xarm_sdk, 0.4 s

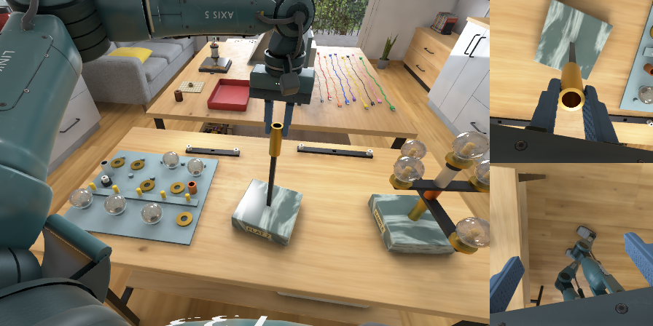R 330 -441 371, -1 -1 -100, -78 -62 1, 110. L 506 176 302, -1 0 -100, -23 97 0, 25. Base. Head 28 42. Camera 103 39 583, 66 35 -67, 47 -88 0
right.set_servo_cartesian([330.1, -440.5, 370.7, 179.2, 0.1, -51.7])
right.set_gripper_position(850)
left.set_servo_cartesian([505.7, 176.3, 302.0, -179.8, -0.3, -166.6])
left.set_gripper_position(192)
base.move(0.0, 0.0, 0.0)
head.move(27.9, 42.1)

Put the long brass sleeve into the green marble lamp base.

right.set_servo_cartesian([330.0, -440.6, 370.8, 179.2, 0.1, -51.7])
left.set_servo_cartesian([505.2, 175.8, 293.8, -179.9, -0.3, -166.6])
left.set_gripper_position(154)
base.move(-0.1, 0.1, 0.0)
